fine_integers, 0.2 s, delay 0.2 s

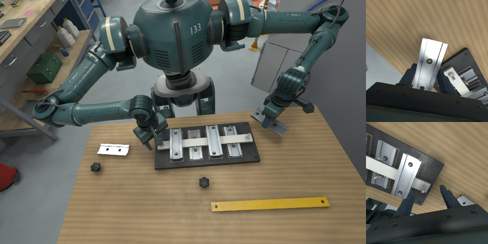R 339 -145 1007, 1 0 -100, 54 -84 0, 64. L 334 311 1001, 0 0 -100, 53 -84 0, 51. Base. Camera 679 -38 1601, -57 1 -82, 15 98 -9
33874,-14550,100675,30139,8802,78,6444,33442,31076,100114,-30140,-8739,-65,5142,0,0,0

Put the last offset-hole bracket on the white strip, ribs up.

31840,-24820,100704,28373,13456,-17,6444,34932,20882,100122,-31368,-1668,-27,4041,-23,20,0
